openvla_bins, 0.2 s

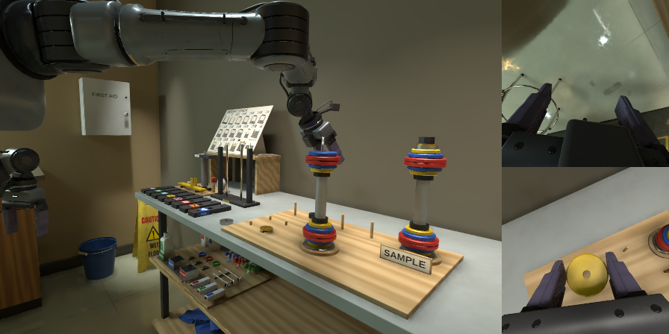R 251 -27 852, 54 76 36, 43 11 -90, 57. L -660 186 808, -1 99 12, 99 3 -15, 94. Base. Camera 309, 1 -99 -12

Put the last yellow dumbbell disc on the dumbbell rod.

120 103 103 127 111 126 129 128 128 128 128 128 128 255 128 128 128
